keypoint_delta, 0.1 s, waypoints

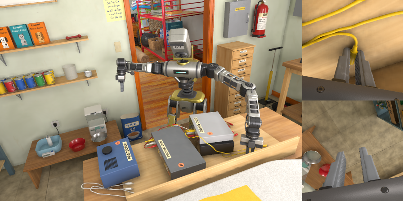R -285 624 1403, -11 99 -13, 7 -12 -99, 25. L 475 873 871, -9 98 -19, 91 0 -42, 10. Base. Camera 897, -5 47 88, 99 10 0

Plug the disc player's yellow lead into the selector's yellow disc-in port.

R500500500 L496456496490499504508499496 B500500500
